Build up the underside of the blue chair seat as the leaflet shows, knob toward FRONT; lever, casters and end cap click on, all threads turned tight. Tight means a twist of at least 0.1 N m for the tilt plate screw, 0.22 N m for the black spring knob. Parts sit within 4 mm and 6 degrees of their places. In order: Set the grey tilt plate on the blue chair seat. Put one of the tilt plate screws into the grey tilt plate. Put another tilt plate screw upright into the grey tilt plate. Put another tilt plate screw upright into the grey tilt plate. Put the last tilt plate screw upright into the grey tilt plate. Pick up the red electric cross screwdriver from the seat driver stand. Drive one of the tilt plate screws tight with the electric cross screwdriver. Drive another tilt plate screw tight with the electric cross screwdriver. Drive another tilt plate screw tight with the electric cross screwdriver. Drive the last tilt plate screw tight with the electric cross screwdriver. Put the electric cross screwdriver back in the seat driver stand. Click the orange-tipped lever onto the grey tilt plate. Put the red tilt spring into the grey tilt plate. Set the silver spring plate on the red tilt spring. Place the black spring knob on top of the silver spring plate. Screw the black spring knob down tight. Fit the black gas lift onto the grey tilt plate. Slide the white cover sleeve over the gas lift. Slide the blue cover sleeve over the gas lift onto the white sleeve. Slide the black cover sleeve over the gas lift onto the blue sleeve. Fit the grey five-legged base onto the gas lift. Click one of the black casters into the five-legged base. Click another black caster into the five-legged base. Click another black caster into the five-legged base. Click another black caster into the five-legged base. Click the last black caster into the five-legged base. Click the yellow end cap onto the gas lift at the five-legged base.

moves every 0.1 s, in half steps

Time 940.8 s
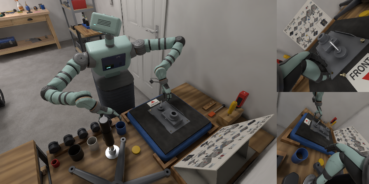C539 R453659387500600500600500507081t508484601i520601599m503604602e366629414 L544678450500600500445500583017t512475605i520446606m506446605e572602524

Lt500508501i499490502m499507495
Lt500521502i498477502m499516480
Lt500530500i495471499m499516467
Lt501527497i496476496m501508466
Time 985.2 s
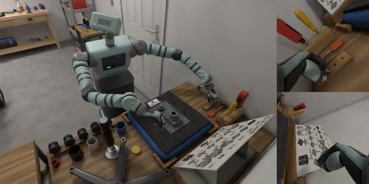C539 R522646362536581454587453484000t510536603i518541605m503542605e422635417 L634699458500600500437501578018t513476605i520446605m505445605e572628526

hold
hold
hold
Lt500495500i500505500m500505500
hold
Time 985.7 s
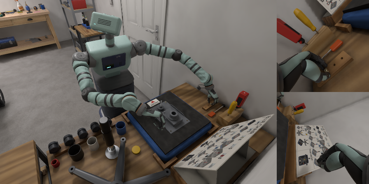C539 R522646362536581454587453484000t510536603i518541605m503542605e422635417 L634700458500600500437501578014t513474605i520448605m505447605e572629526

Lt500495500i500505500m500505500
Lt500495500i500505500m500505500
Lt500495500i500505500m500505500
Lt500497500i500506500m500505500
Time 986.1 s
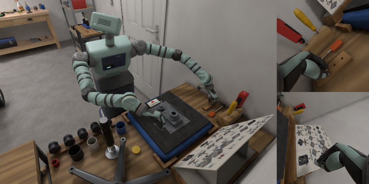C539 R522646362536581454587453484000t510536603i518541605m503542605e422635417 L634700458500600500437501578005t513470605i520452606m506452606e572629526

Lt500497499i500502499m500501499
hold
hold
hold
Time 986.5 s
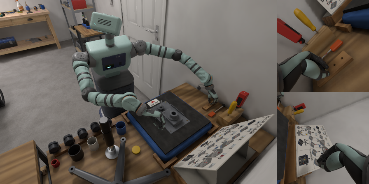C539 R522646362536581454587453484000t510536603i518541605m503542605e422635417 L634700458500600500437501578005t513470605i520453605m506452605e572629526

hold
hold
L497494503502500499500
L497490503
